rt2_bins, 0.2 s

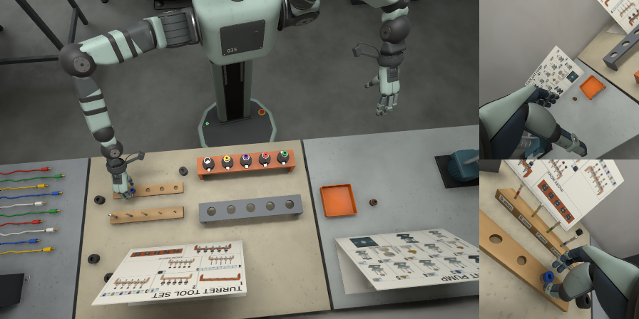R 445 -521 50, 0 0 -100, 97 -26 0, 28, tips 13 19 104, 20 59 105, 5 60 105, -8 34 55. L 430 344 355, 0 0 -100, -100 0 0, 81, tips 13 10 103, 18 -89 104, 3 -89 105, -11 -90 102. Base. Camera 785 -162 1087, -33 7 -94, 23 97 0

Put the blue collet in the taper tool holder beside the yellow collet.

0 128 129 121 128 128 128 216 128 131 128 128 126 128 128 125 128 128 128 128 128 128 128 128 128 128 0 128 128 128 128 128 128 128 128 128 128 128 128 128 128 128
